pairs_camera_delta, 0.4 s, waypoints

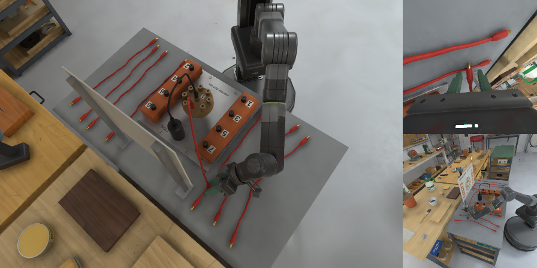R 33 191 959, -65 42 63, -33 59 -74, 36. Base. Camera 981, -10 -42 -90

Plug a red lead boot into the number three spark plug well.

position x=+0 y=+0 z=+0 rotation rx=+0.3 ry=+0.1 rz=+0.0 grip=-36 | base forward=+0 left=+0 turn_left=+0.0
